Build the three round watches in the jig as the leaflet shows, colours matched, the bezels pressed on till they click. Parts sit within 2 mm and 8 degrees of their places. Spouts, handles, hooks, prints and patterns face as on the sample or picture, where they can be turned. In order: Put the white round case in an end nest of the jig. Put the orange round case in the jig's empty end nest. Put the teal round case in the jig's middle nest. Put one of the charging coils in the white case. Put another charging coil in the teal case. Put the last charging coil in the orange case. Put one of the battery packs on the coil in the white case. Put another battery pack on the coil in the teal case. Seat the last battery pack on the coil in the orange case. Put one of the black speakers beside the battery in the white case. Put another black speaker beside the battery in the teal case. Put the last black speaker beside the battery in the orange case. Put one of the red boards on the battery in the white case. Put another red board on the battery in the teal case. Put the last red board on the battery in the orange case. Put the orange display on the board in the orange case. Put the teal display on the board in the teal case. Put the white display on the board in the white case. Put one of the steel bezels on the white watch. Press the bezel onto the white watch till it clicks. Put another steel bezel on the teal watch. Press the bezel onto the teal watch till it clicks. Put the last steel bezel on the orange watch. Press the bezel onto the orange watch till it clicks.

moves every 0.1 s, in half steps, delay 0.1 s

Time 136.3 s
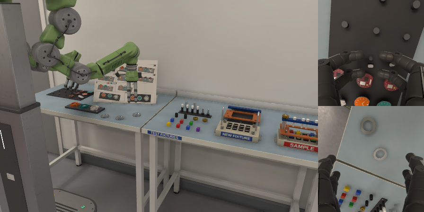C521 R462622601500600500491500600126t518426647i518574647m482574647r482426647e402578556 L340650707480598505523500597020t518518631i518482630m482482630r482518631e323584633

L500522497
L499514499
hold
hold
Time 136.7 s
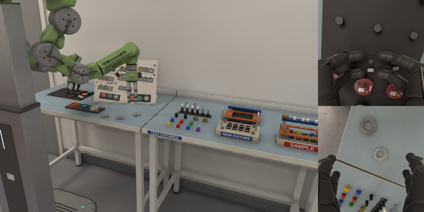C521 R462622601500600500491500600126t518426647i518574647m482574647r482426647e402578556 L341653707480598505523500597020t518518631i518482630m482482630r482518630e323584633

hold
Lt500496500i500503500m500502501r500498501
Lt500494500i500505500m500504501r500496501
Lm500504501r500496501
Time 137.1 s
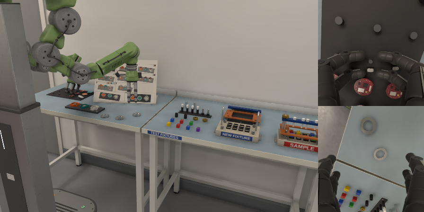C521 R462622601500600500491500600126t518426647i518574647m482574647r482426647e402578556 L341653707480598505523500597017t518516631i518483630m482483630r482517630e323584633

Lt500496500i500505500m500504501r500496501
Lt500497500i500505500m500504501r500496501
Lt500497500i500505500m500499500r500501500
Lt500497500i500505500m500499500r500501500
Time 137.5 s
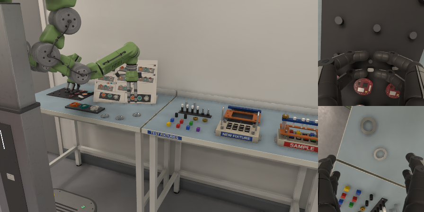C521 R462622601500600500491500600126t518426647i518574647m482574647r482426647e402578556 L341653707480598505523500597006t518511631i518489630m482487631r482513631e323584633

Lt500496500i500505500
Lt500496500i500505500
Lt500496500
Lt500500499i500502499m500502500r500498500
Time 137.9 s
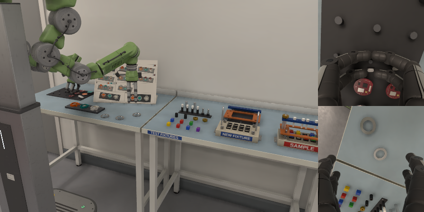C521 R462622601500600500491500600126t518426647i518574647m482574647r482426647e402578556 L341653707480598505523500597000t518507631i518494631m482486630r482514630e323584633

Lt500500498i500503497m500503499r500497499
Lt500499498i500504497m500504499r500496499
hold
Lt500498499i500503499
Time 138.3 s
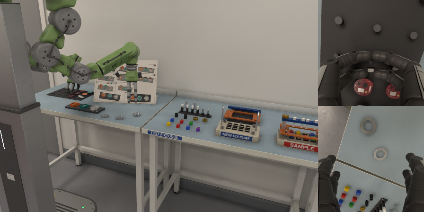C521 R462622601500600500491500600126t518426647i518574647m482574647r482426647e402578556 L341653707480598505523500597000t518508630i518495630m482487630r482513630e323584633

hold
hold
L498474496
L502448489
L518440462500502500500
